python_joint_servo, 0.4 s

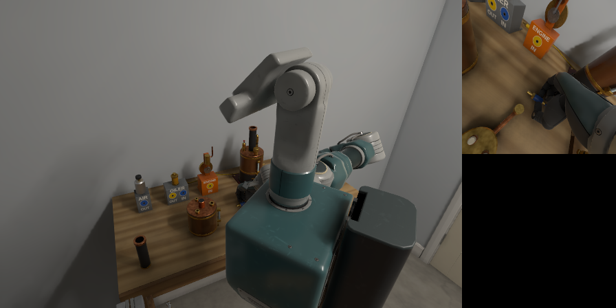R joints 98 107 -131 134 -153 46 -103, 345 -353 -4, 5 12 -99, 93 -37 0, 3, tips 17 33 106, 18 58 108, 6 44 74, -10 41 66, -21 39 59. Torso joints 688. Base. Camera -63 354 701, 48 -73 -49, -83 -56 0
arm.servo_j([1.712, 1.873, -2.287, 2.343, -2.667, 0.806, -1.789])
arm.gripper.move(0.003)
arm.move_thumb(0.017, 0.033, 0.106)
arm.move_index(0.018, 0.058, 0.108)
arm.move_middle(0.006, 0.044, 0.074)
arm.move_ring(-0.010, 0.041, 0.066)
arm.move_little(-0.021, 0.039, 0.059)
torso.move(0.688)
base.move(0.000, 0.000, 0.000)

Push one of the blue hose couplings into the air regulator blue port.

arm.servo_j([1.694, 1.896, -2.188, 2.366, -2.567, 0.844, -1.855])
arm.gripper.move(0.000)
arm.move_thumb(0.022, 0.062, 0.086)
arm.move_index(0.025, 0.031, 0.087)
arm.move_middle(0.007, 0.044, 0.068)
arm.move_ring(-0.010, 0.041, 0.060)
arm.move_little(-0.020, 0.040, 0.054)
